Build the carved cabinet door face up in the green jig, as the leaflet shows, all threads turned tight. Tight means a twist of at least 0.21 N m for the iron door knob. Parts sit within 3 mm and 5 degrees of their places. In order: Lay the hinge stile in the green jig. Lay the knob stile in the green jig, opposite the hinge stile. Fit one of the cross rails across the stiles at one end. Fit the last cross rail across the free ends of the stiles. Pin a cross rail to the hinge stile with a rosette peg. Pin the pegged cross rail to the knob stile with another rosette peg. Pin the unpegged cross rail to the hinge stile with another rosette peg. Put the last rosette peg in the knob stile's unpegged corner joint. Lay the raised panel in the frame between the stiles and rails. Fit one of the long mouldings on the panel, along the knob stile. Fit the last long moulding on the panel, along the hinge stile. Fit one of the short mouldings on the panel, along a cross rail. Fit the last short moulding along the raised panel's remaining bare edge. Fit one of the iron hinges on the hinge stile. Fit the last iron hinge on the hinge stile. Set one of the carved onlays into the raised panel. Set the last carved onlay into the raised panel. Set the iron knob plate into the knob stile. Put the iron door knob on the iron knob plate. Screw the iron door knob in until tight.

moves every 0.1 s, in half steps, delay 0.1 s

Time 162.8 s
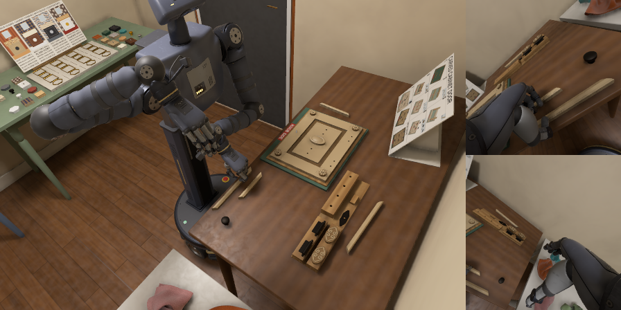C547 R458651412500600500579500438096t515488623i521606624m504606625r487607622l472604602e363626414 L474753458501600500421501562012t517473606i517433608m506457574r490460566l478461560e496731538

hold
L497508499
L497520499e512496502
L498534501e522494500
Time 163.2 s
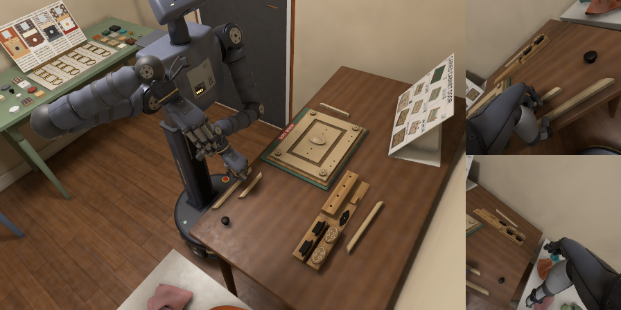C547 R458651412500600500579500438096t515488623i521606624m504606625r487607622l472604602e363626414 L473755458501600500421501561012t517473606i517433608m506457574r490460566l478461560e496731538

L500542500e516498507
L500538500501500502500e499506513
L498528501e490510517
L500514500e492508512
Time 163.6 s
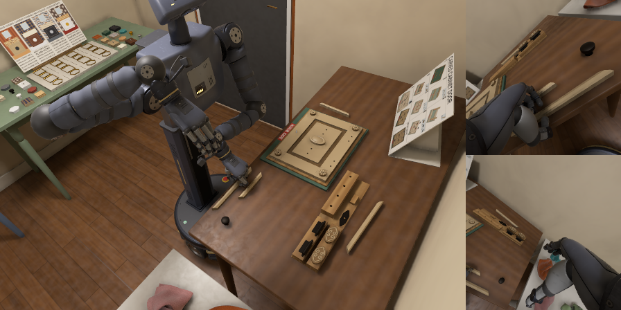C547 R458651412500600500579500438096t515488623i521606624m504606625r487607622l472604602e363626414 L473762458500600500421500561012t517473606i517433608m506457574r490460566l478461560e497731540

hold
hold
Lt500496500i500504500
Lt500495500i500505500
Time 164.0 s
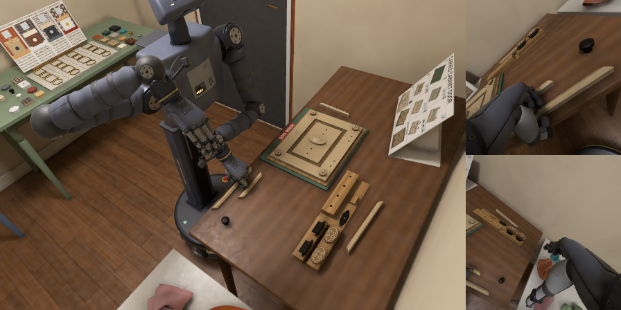C547 R458651412500600500579500438096t515488623i521606624m504606625r487607622l472604602e363626414 L473764458500600500421500562011t517472606i517434608m506457574r490460566l478461560e496732540

hold
Li501505500
Li501505500
Lt501499500i501505500
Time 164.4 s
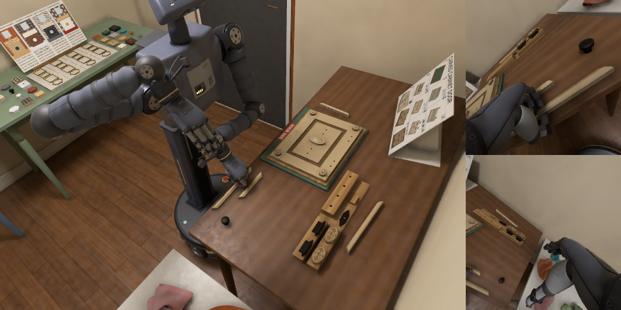C547 R458651412500600500579500438096t515488623i521606624m504606625r487607622l472604602e363626414 L473764458500600500421500562005t517468607i518439608m506457574r490460566l478461560e496732540

Lt501501499i500501499
Lt501497497i501503497m500500498r500500498l501500498
Lt501493496i501506496m500500497r500500497
Lm500500497l501500497
Lt500492497i501508496m500500497r500500497
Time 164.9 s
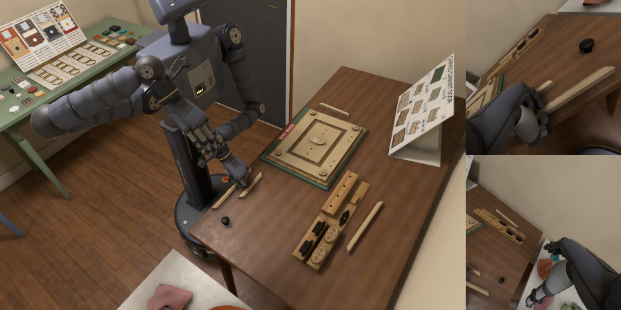C547 R458651412500600500579500438096t515488623i521606624m504606625r487607622l472604602e363626414 L473764458500600500421500562003t518467605i519440607m506457572r490460564l479461558e496732540

Li501509496m500500497r500500497l501500498
Lm500500497l500500498
Lm500500497r500500497l500500498
hold
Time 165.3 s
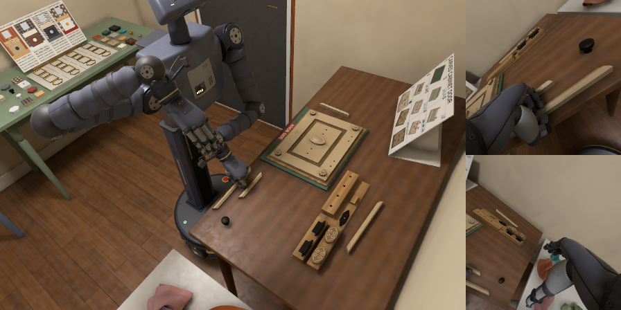C547 R458651412500600500579500438096t515488623i521606624m504606625r487607622l472604602e363626414 L473764458500600500421500562003t518467606i518440608m506457568r490460561l479460555e496732540

Lm500500497r500499497l500499498
L500492500
L500484500m500500497r500499498l500499498
L503468501
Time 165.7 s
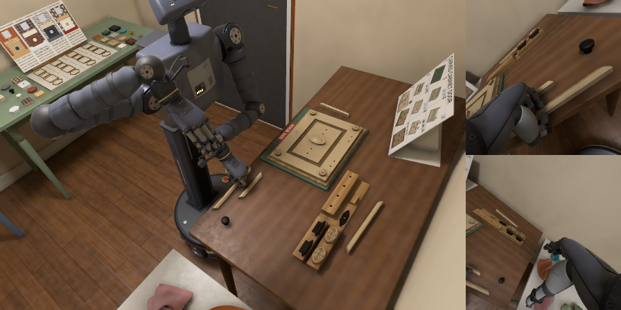C547 R458651412500600500579500438096t515488623i521606624m504606625r487607622l472604602e363626414 L473762458500600500421500562003t518467606i518440608m506457565r490459558l478459553e496731540

L512456502e521488487
L535442501m500499499r500499499l500499499e540480486
L563436503500502500500e561474491
L589452503e570474509
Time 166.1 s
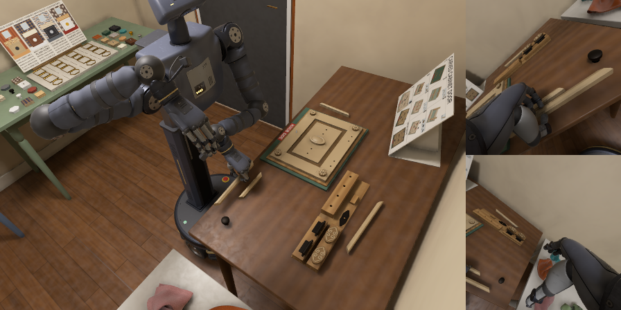C547 R458651412500600500579500438096t515488623i521606624m504606625r487607622l472604602e363626414 L480751458500600500421500562004t518467606i518440608m506456563r490458557l478458551e504728537

L607476505m500499500r499499499e569476529
L614492507e564480542
L614498511e561480545
L612500516e546488553
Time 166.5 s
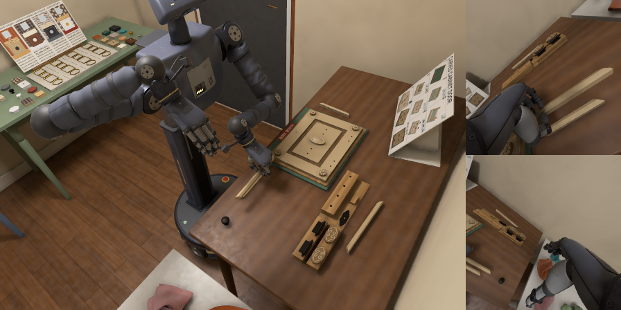C547 R458651412500600500579500438096t515488623i521606624m504606625r487607622l472604602e363626414 L504748459500600500422500562004t518467606i518440608m506455563r490457556l478458551e518723545

L610500523
L607500537
L603500550
L594500564
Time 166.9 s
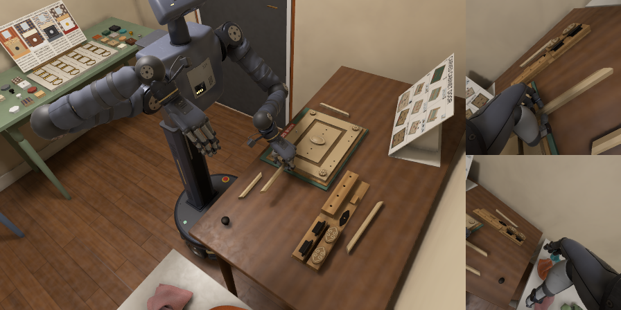C547 R458651412500600500579500438096t515488623i521606624m504606625r487607622l472604602e363626414 L527748467500600500422500562004t518467606i518440608m506455563r490457556l478458551e527720558

L584500577
L569500589500502500500e528470603
L555500597e522464612
L543498603e513458615
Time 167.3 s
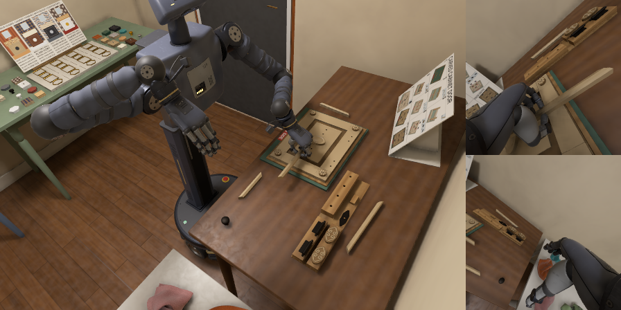C547 R458651412500600500579500439096t515488623i521606624m504606625r487607622l472604602e363626414 L542748485500600500422500563004t518467606i518440608m506455563r490457556l478458551e532714580

L534500609
L531500610
L528502609
L526510604
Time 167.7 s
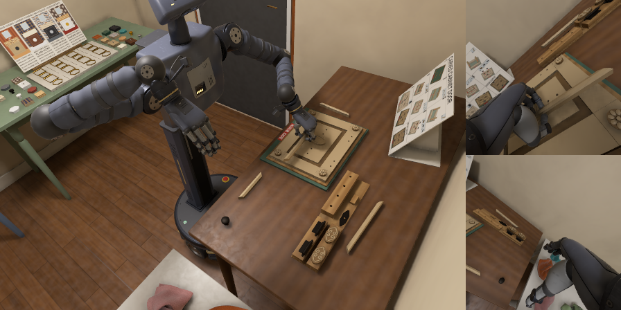C547 R458651412500600500579500439096t515488623i521606624m504606625r487607622l472604602e363626414 L549748508500600500422500563004t518467606i518440608m506455563r490457556l478458551e532702605

L523520592
L517526560
L509526529
L503518507
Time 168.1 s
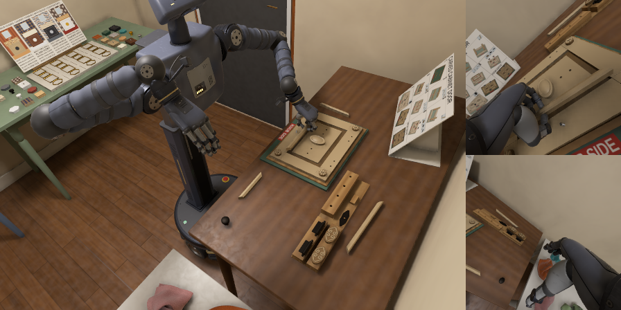C547 R458650412500600500579500438096t515488623i521606624m504606625r487607622l472604602e363626414 L553753522500600500422500563004t518467606i518440608m506455563r490457556l478458551e529692617

hold
hold
hold
L500500500498500501500
L503504501494500502500
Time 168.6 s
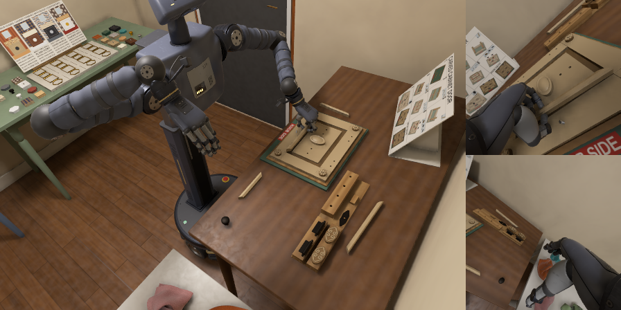C547 R458651412500600500579500438096t515488623i521606624m504606625r487607622l472604602e363626414 L553754522500600500422500563004t518467606i518440608m506455563r490457556l478458551e529692617

L503508503491500504500
L501510504493500503500
L500510500
L498508501
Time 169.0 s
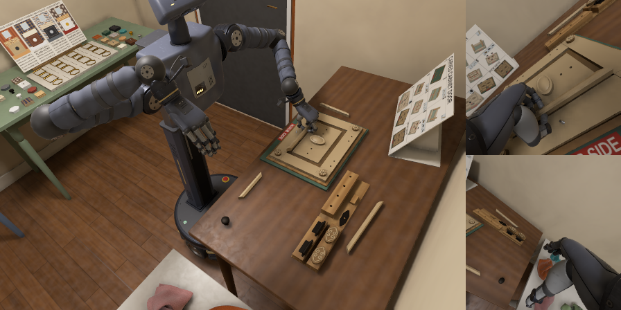C547 R458651412500600500579500438096t515488623i521606624m504606625r487607622l472604602e363626414 L553755522498600495422501563004t518467606i518440608m506455563r490457556l478458551e528691619

L494504502
hold
L498502501
hold
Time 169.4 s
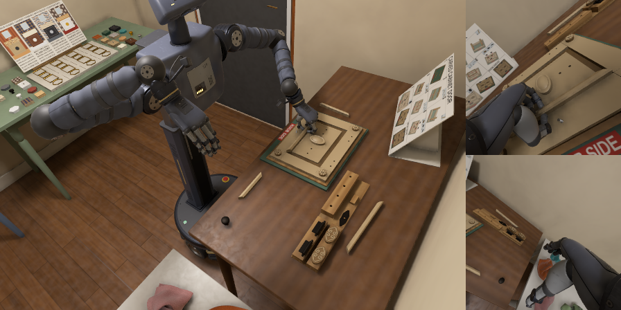C547 R458651412500600500579500438096t515488623i521606624m504606625r487607622l472604602e363626414 L553756522498600495422501563004t518467606i518440608m506455563r490457556l478458551e528691619

hold
Lt500494498
Lt500498499i501504498
Lt500501500i500499500
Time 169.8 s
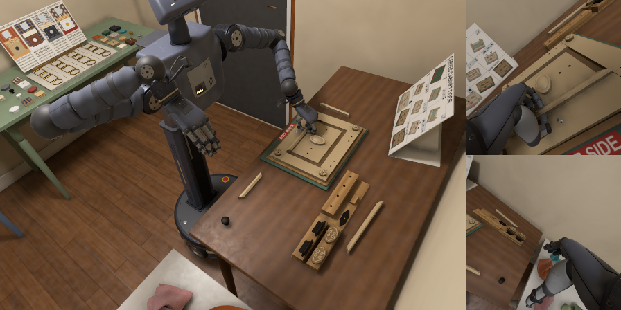C547 R458651412500600500579500438096t515488623i521606624m504606625r487607622l472604602e363626414 L553756522498600495422501563004t518467606i518440608m506455563r490457556l478458551e528691619

Lt500502500i500498500
Lt500504500i500497500
Lt500504501i500497500
Lt500502500i499497500
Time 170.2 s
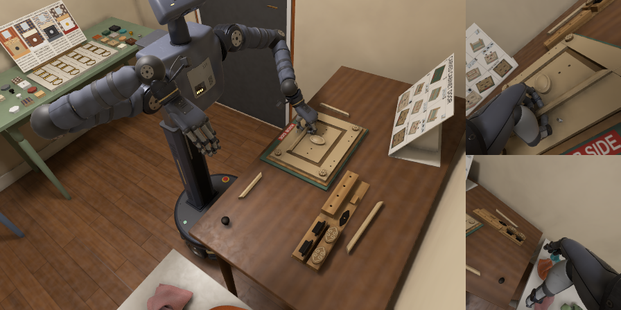C547 R458651412500600500579500438096t515488623i521606624m504606625r487607622l472604602e363626414 L552756522498600495422501563009t518471606i518437608m506455563r490457556l478458551e528691619

hold
hold
Lm500501504r500500503l501502502
L500496500m500500506r500501504l500501503
L500484500m500500506r500502507l501502506
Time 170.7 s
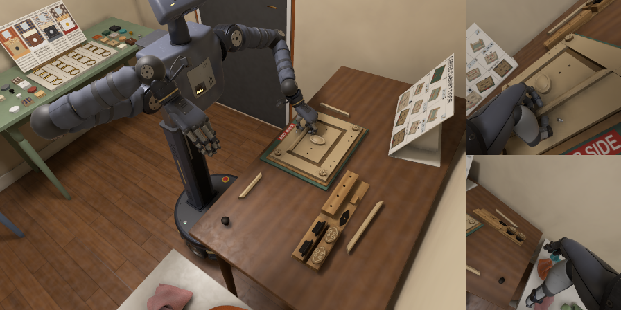C547 R458651412500600500579500438096t515488623i521606624m504606625r487607622l472604602e363626414 L552756522498600495422501563011t518471606i517435608m506456565r490458557l478459552e528691619

L501470497t500502500i500498499m500500506
L504464471m500501505r500500504l500500503
L506468438500502500500m500501504r500500502l500500502
L507480409r500500502e523560422
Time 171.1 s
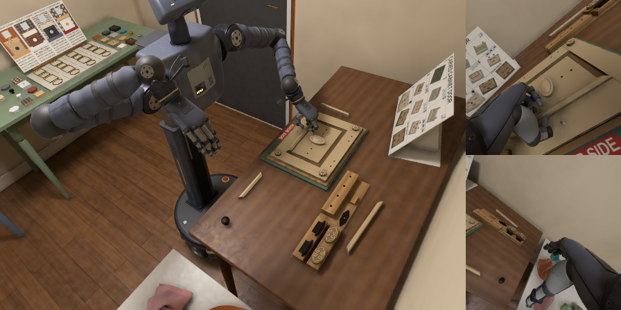C547 R458650412500600500579500438096t515488623i521606624m504606625r487607622l472604602e363626414 L553750518498600495422501563013t518473606i517433607m506456572r490459564l478460558e530694614

L511492397500502500500
L511496392m500500501r500500502l501500501
L510498393
L508498394501502497500
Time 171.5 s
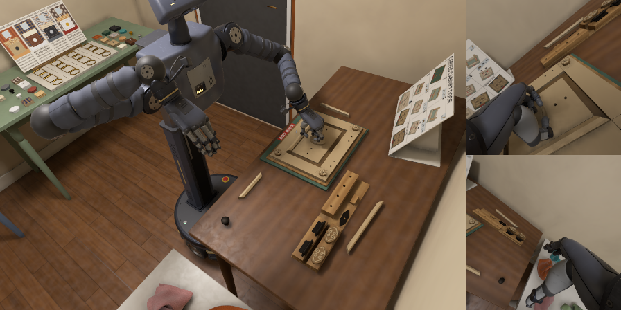C547 R458651412500600500579500438096t515488623i521606624m504606625r487607622l472604602e363626414 L555749496497600495423501564013t518473606i517433607m506457574r490459566l479461559e534707593

L508500394
L510500393502502499500
L510498393502502499500
L510498393
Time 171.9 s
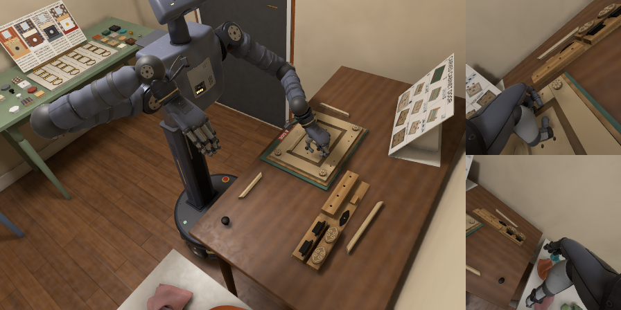C547 R458651412500600500579500438096t515488623i521606624m504606625r487607622l472604602e363626414 L557749474498600497424500565013t518473606i517433607m506457574r490459566l479461559e536711568

L510500395501502497500
L508500396e498486396
L508498396499502498500
L509498398499502498500
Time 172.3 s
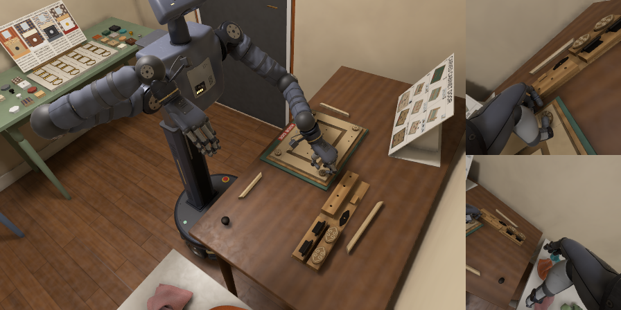C547 R458651412500600500579500438096t515488623i521606624m504606625r487607622l472604602e363626414 L559749451499600499425500566013t518473606i517433607m506457574r490459566l479461559e535709546

L509498404501502497500
L508500422
L505500447
L504500473500500500500
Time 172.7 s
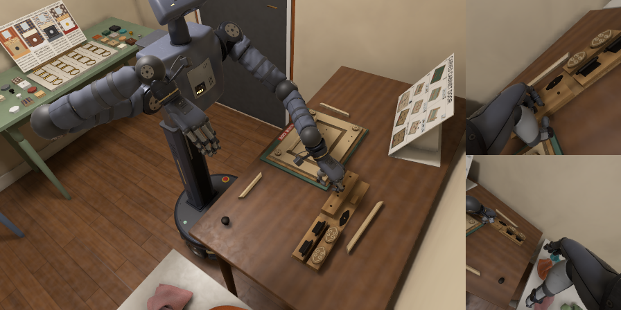C547 R458651412500600500579500438096t515488623i521606624m504606625r487607622l472604602e363626414 L560748432499600500426500567013t518473606i517433607m506457574r490459566l479461559e530703528

hold
hold
hold
hold
